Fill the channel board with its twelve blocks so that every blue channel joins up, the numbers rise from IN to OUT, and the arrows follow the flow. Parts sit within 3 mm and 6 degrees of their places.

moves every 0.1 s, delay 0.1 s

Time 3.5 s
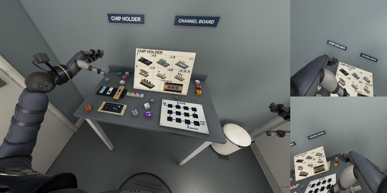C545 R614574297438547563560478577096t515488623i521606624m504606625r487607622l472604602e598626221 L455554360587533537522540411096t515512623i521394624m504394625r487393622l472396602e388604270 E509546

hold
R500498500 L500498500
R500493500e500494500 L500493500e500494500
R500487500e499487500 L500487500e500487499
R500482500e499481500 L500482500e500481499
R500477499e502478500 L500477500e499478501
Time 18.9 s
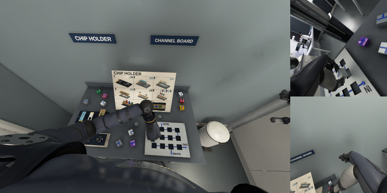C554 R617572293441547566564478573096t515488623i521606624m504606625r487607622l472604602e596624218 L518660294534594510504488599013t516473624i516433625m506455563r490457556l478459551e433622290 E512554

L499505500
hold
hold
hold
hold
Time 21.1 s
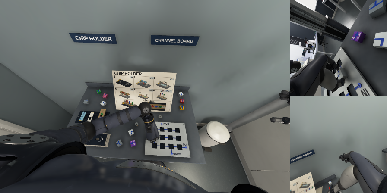C554 R617572293441547566564478573096t515488623i521606624m504606625r487607622l472604602e597624218 L519667293544590499508497600014t517473624i516434625m506455563r490457556l478459551e432622288 E512554

L499502501t500501500i500499500
Lt500502500i500498500
Lt501503500i501497500
Lt501504500i500497500
L500500500t500505500i500496500m500501505r500502503l500500503
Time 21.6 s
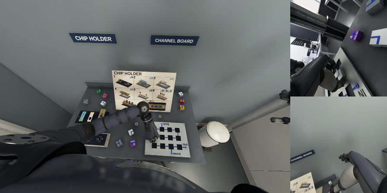C554 R617572293441547566564478573096t515488623i521606624m504606625r487607622l472604602e597624218 L519668293547588496508500600017t516476624i516432625m506455563r490457556l478459551e431622288 E512554

Lt499505500i499497500m500501506r500502506l500501503
L500499500m500500507r500501504l501503504
L500491500t499501500m500500506r500500502l501502505
L499481500t500499500m500500505r500500502l500500503
L491474498500497501500t500498500l500500503
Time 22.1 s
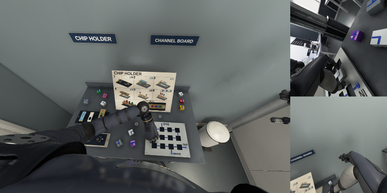C554 R617572293441547566564478573096t515488623i521606624m504606625r487607622l472604602e597624218 L519666293547588496508500600024t516481624i515428625m506456570r490459561l479461556e431622288 E512554

L482470494499494502500t500503500i500496500m500500502r500500502
L468476489499491503500r500500502e467495486
L457486487500489503500r500500502l501500501e456492478
L451495485499488503500r500500502e449487473
L452501485499488503500
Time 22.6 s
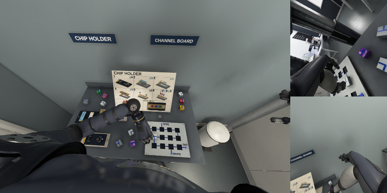C554 R617572293441547566564478573096t515488623i521606624m504606625r487607622l472604602e596624218 L506654290544590502495500600028t515483624i515424625m506456574r490459564l478461559e416619283 E512554

L458507487500488503500r500501501
L466511489500489503500r500501501
L478514493500492502500
L489514497500495501500
L496511499500497501500
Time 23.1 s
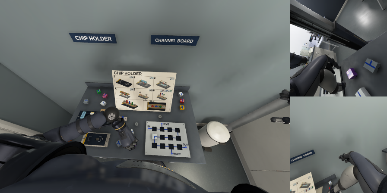C554 R617572293441547566564478573096t515488623i521606624m504606625r487607622l472604602e597624218 L485657284538592510475500597029t515484624i515424625m506456574r490460566l479461559e394609270 E512554

L499507500
hold
hold
hold
L501507500500502500500
L501514500500503500500
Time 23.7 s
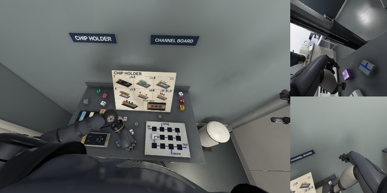C554 R617572293441547566564478573096t515488623i521606624m504606625r487607622l472604602e597624218 L484661284537592511472500596029t515484624i515424625m506456574r490460566l479461559e393609268 E512554

L501516500500503500500
L501515500500503500500t500496500i500504500
L500511500t500495500i500505500
L500506500t500495500i500505500
L500503500t500495500i500505500
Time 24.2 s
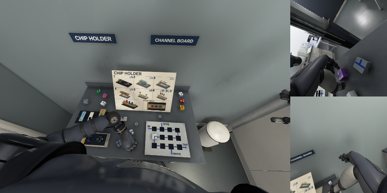C554 R617572293441547566564478573096t515488623i521606624m504606625r487607622l472604602e597624218 L484668284538592509477500597024t515481624i515427625m506456574r490460566l479461559e396611268 E512554

Li500505500
Lt500496500i500505500
Lt500496500i500505500
Lt500496500i500505500
L500498500t500496499i500504499
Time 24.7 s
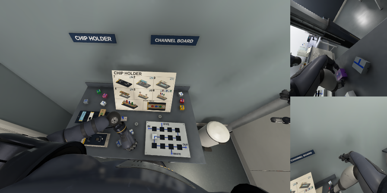C554 R617572293441547566564478573096t515488623i521606624m504606625r487607622l472604602e597624218 L484669284538592509477500597016t516476625i515433626m506456574r490460566l479461559e396611268 E512554

L500490500t500488497i501512496m500500498r500500498l500500498
L502481501t501480494i503519493m500500497r500500497
L510472502500502501500t501479494i503520493m500500497l501500497
L521467504501504502500t502478493i504520493m500500497r500500497
L537474507502506503500i503520493m500500497r500500497l501499497e539521524
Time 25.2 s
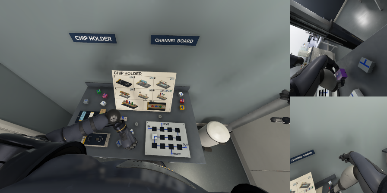C554 R617572293441547566564478573096t515488623i521606624m504606625r487607622l472604602e597624218 L486661284537592509478500598014t515474624i515435625m506456571r490460563l479461557e397611271 E512554

L549485509503507504500m500500497
L554493510503508505500m500500497r500500497l500500498
L554497510503508504500m500500497l500500498
L554501510503508504500m500500497r500499497l500500498
L551505509503508504500
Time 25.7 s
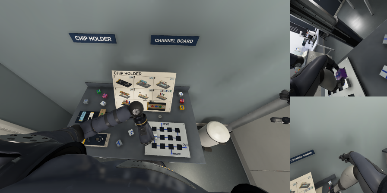C554 R617572293441547566564478573096t515488623i521606624m504606625r487607622l472604602e596624218 L511654288532594509492493599013t515474624i515435625m507456567r490460559l479460554e425621286 E512554

L543510508503507503500m500500497l500499499
L533515506503506502500e533493517
L518517503502504501500m500499498r499499499l500499499e517494512
L505515502501502500500
L500510500
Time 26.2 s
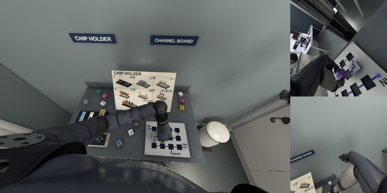C554 R617572293441547566564478573096t515488623i521606624m504606625r487607622l472604602e596624218 L531660292527596510504488599013t515474624i515435625m507456563r490459557l479459552e448620296 E512554

L500505499r500499499l500499499
hold
L500501500
hold
hold
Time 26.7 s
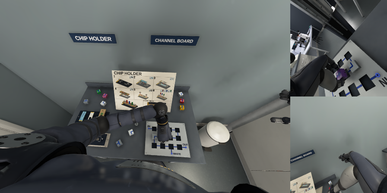C554 R617572293441547566564478573096t515488623i521606624m504606625r487607622l472604602e597624218 L532663292528596510505488599014t515474624i515435625m507455563r490458556l478458551e448620295 E512554

hold
hold
L498502500501502500500
L498505500502504500500
L499505500
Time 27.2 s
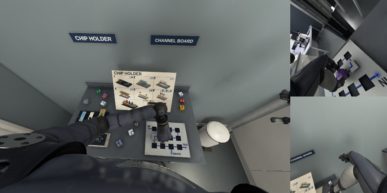C554 R617572293441547566564478573096t515488623i521606624m504606625r487607622l472604602e597624218 L532663292528595510506488599014t515474624i515435625m507455563r490458556l478458551e448620295 E512554

L500503500
L501502498
L502502497
L502502499499500499500
L500502500497500498500
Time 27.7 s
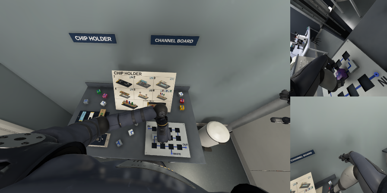C554 R617572293441547566564478573096t515488623i521606624m504606625r487607622l472604602e597624218 L532665292528595511508486599014t515474624i515435625m507455563r490458556l478458551e448621295 E512554

L498503502495500496500
L497504503493500494500
L496504503492500493500
L496504503493500494500t501484496i503516496r500499500
L498503502496500496500t500495499i501505499
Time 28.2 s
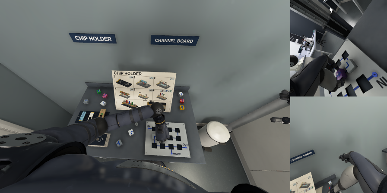C554 R617572293441547566564478573096t515488623i521606624m504606625r487607622l472604602e597624218 L531667292536593501508496600014t515474624i515435625m507455563r490458556l478458551e445621294 E512554

L499502501t500501500i500499500r500501500
L499502500t501502500i500498500r500501500
Lt500503500i500497500
Lt500504500i500496500
Lt500504500
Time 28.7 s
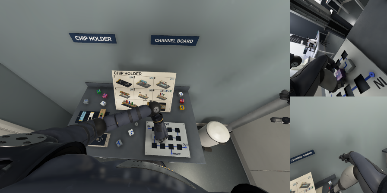C554 R617572293441547566564478573096t515488623i521606624m504606625r487607622l472604602e597624218 L531668293540592498507500600017t515476624i515432625m507455563r490458556l478458551e444622293 E512554

Lt501504500i500496500
L500500500t501504500
L500491500i500496500
L498481500t501502500
L490472504500496501500t500499500i500499500m500501505r500502502l500501501
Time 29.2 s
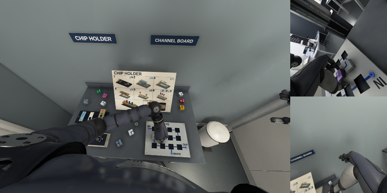C554 R617572293441547566564478573096t515488623i521606624m504606625r487607622l472604602e597624218 L531666293539592498507499600024t515481624i515428625m507455563r490458556l478458551e444621293 E512554

L479469510499492503500t500502500i501496500m500502507r500501506l501502505
L465476516498488503500i500497500m500501508r500501505l500502504
L456486521497485503500m500500506r500500504l501502506
L451494523497484504500i500499500m500500505r500500502
L451499523498484504500r500500502l501500504
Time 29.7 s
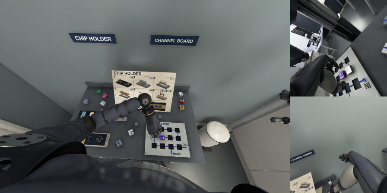C554 R617572293441547566564478573096t515488623i521606624m504606625r487607622l472604602e597624218 L517654300535593502490502600027t515483624i515424625m507457571r490460561l478461555e430618294 E512554

L451501522498484503500r500500502l500500502
L451500522498484503500r500500502
L451500523499484503500r500500502l500500501
L451500523499484503500r500500502
L451500523499484503500e468483484
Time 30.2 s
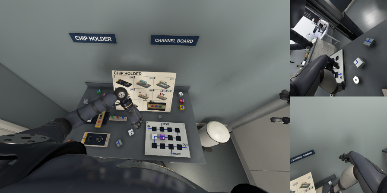C554 R617572293441547566564478573096t515488623i521606624m504606625r487607622l472604602e597624218 L490653313528596508460504592028t515483624i515424625m507457574r490460565l479461559e406610288 E512554

L451500523500484503500
L451501522500484502500
L451501523500484502500
L451500523501484502500
L451500523501484502500
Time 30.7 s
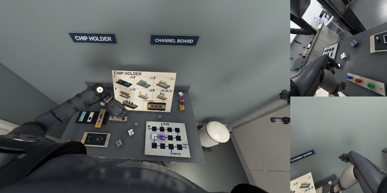C554 R617572293441547566564478573096t515488623i521606624m504606625r487607622l472604602e597624218 L462653326520597515434502575028t516483624i515424625m507457574r490460566l479461560e390600280 E512554

L451500522501483501500
L452500523501483501500
L451500523501484501500
L451500523502484501500
L451500522502484501500
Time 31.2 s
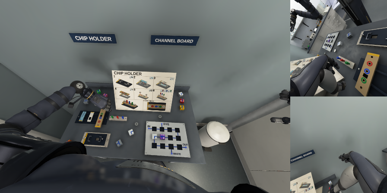C554 R617572293441547566564478573096t515488623i521606624m504606625r487607622l472604602e597624218 L435653339513597522414500551028t515483624i515424625m507457574r490460566l479461560e381589274 E512554

L452501522502484500500
L451500523503483500500
L451500523503483500500
L452501523503484500500
L453503522503484500500
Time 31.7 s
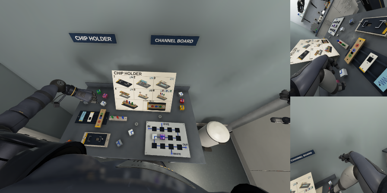C554 R617572293441547566564478573096t515488623i521606624m504606625r487607622l472604602e597624218 L408653352505596529402499522028t515483624i515424625m507457574r490460566l479461560e378586272 E512554

L457506520503484500500
L464510517504485499500
L477514511503489499500e505506505
L488515506502493500500
L495511502
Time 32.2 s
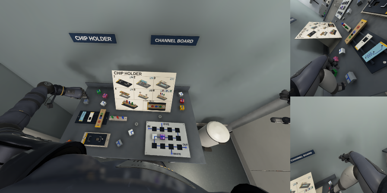C554 R617572293441547566564478573096t515488623i521606624m504606625r487607622l472604602e597624218 L387658362499594534400501495028t515483624i515424625m507457574r490460566l479461560e381589275 E512554

L499507500
L501504500
hold
L500500500
hold
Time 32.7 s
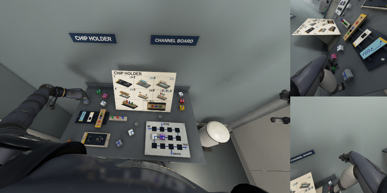C554 R617572293441547566564478573096t515488623i521606624m504606625r487607622l472604602e597624218 L386661363497594535400500492028t516483624i515424625m507457574r490460566l479461560e382591276 E512554

hold
hold
L500499499
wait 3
L500506500
L500513501
L501515501500501500500
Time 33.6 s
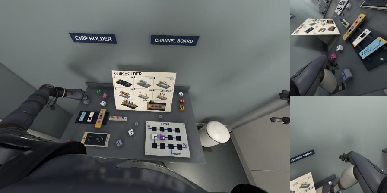C554 R617572293441547566564478573096t515488623i521606624m504606625r487607622l472604602e597624218 L385663362497594535400500492028t516483624i515424625m507457574r490460566l479461560e382591276 E512554

L501514502t500496500i500503500
L500511501i500504500
L501507500t500496500
Lt500496500i500504500
Lt499497500i500504500
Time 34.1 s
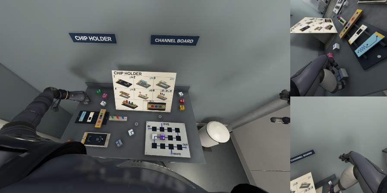C554 R617572293441547566564478573096t515488623i521606624m504606625r487607622l472604602e597624218 L386669363498594535400500493022t516479624i515427625m507457574r490460566l479461560e386595279 E512554

Lt499497500
Lt500497500i500503500
Lt500497500i500503500
L500498500t500497500i500503500
L500490500t500496500i500503500
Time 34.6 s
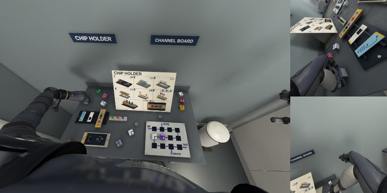C554 R617572293441547566564478573096t515488623i521606624m504606625r487607622l472604602e597624218 L386669363498594535400500493016t515475624i515432625m507457574r490460566l479461560e386595279 E512554

L501480499
L509471496t501489497i502511497m500500498r500500498l500500498
L521468492499501501500t502482494i503519494m500500497r500500497l501500497
L536475486t502481494i503520494m500500497
L547485482499501500500t501480494i502520494m500500497r500500497l501499497e485480480
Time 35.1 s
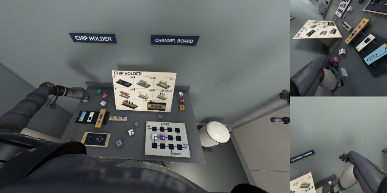C554 R617572293441547566564478573096t515488623i521606624m504606625r487607622l472604602e597624218 L392656361496594534400499494013t515473624i516433625m507457572r490460564l479461558e380589273 E512554

L552493480499502500500m500500497r500500497e489483486
L552498481498502501500m500500497l500500498e494490491
L552500481m500500497r500500497l500500498
L552500481499501500500
L552499480499501501500t502480494m500500497r500499497l500499498
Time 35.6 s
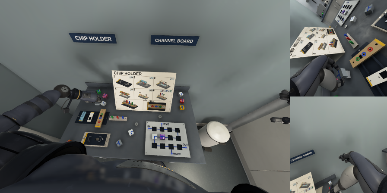C554 R617572293441547566564478573096t515488623i521606624m504606625r487607622l472604602e597624218 L420653350495595532400497496012t515473624i515434625m507457567r491460560l479460554e375581266 E512554

L552499480499502501500
L552499481499502500500
L551500481498501500500m500499498r499499499l500499498
L551500480498501501500
L552500480
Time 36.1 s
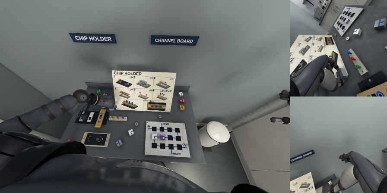C554 R617572293441547566564478573096t515488623i521606624m504606625r487607622l472604602e597624218 L448653338494595530400494498013t515473624i515434625m507456564r490459557l478459552e377586268 E512554

L552500480499501501500m500499499r500499499
L551500481499501501500
L551499481499501501500
L552499480498501501500
L552500480498501501500e540536506
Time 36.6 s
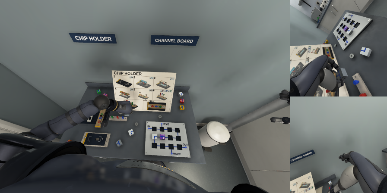C554 R617572293441547566564478573096t515488623i521606624m504606625r487607622l472604602e597624218 L476653327493596528400492500013t515473624i515434625m507455563r490458556l478459551e390603271 E512554

L552500481499501501500e543534505
L552500481499501501500e544530506
L551499480499502501500e545526506
L551499480499502501500
L551500480499501501500
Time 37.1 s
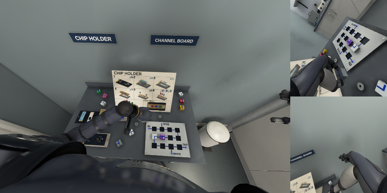C554 R617572293441547566564478573096t515488623i521606624m504606625r487607622l472604602e597624218 L505653316491596526401490503013t515473624i515434625m507455563r490458556l478459551e413621274 E512554

L551502480498501501500
L550504481
L542510484499501501500
L532515488
L518517493
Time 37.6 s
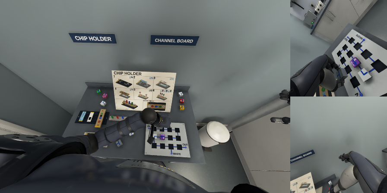C554 R617572293441547566564478573096t515488623i521606624m504606625r487607622l472604602e596624218 L530657306489596524401487505013t515473624i515434625m507455563r490458556l478459551e438629276 E512554

L506517497
L500512499
L499506500
L500502500500501500500
L500500500
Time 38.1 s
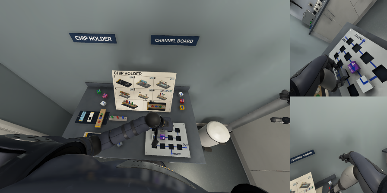C554 R617572293441547566564478573096t515488623i521606624m504606625r487607622l472604602e597624218 L534663305489597524401488505013t515473624i515434625m507455563r490458556l478459551e442630274 E512554

hold
hold
L499502502497501500500
L498505503495502500500
L499505503
L501503502
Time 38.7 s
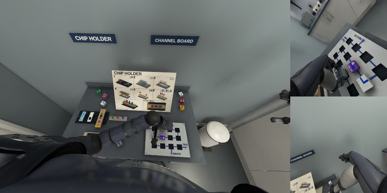C554 R617572293441547566564478573096t515488623i521606624m504606625r487607622l472604602e597624218 L533664306489597520401488508013t515473624i515434625m507455563r490458556l478459551e442629275 E512554

L502502502
L502502502
L501502501501500499500
L500502500503500497500
L498502498505500495500
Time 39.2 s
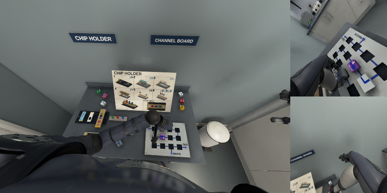C554 R617572293441547566564478573096t515488623i521606624m504606625r487607622l472604602e597624218 L534665307490597520401488508014t515473624i515434625m507455563r490458556l478459551e442629276 E512554

L497503497506500493500
L497504497507500492500
L497504497506500493500t500485496i502515496
L498503498503500496500t500495499i501505499
L499502500t500501500i500499500
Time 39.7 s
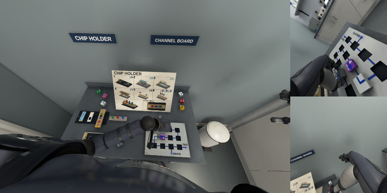C554 R617572293441547566564478573096t515488623i521606624m504606625r487607622l472604602e597624218 L533667306501595530400499507014t515473624i515434625m507455563r490458556l478459551e434629270 E512554

Lt500502500i500498500
Lt500503500i500497500
Lt500504500i500497500
hold
L500498500i500498500m500501505r500502503l501502502
